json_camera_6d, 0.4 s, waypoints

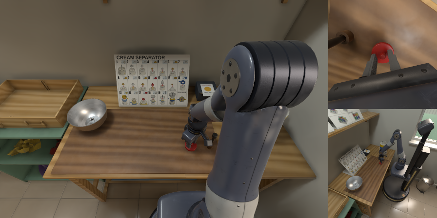R 131 164 720, 0 67 74, -74 50 -45, 29. Base. Head 0 48. Camera 680, 0 -67 -74
{"arm": {"position": [0.131, 0.164, 0.720], "rotation": [0.672, 0.548, -0.497, -0.740, 0.496, -0.454], "gripper": 0.029}, "base": [0.000, 0.000, 0.000], "head": [0.003, 0.837]}

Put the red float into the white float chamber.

{"arm": {"position": [0.131, 0.165, 0.720], "rotation": [0.672, 0.548, -0.497, -0.740, 0.497, -0.453], "gripper": 0.021}, "base": [0.000, 0.000, 0.000], "head": [0.004, 0.837]}
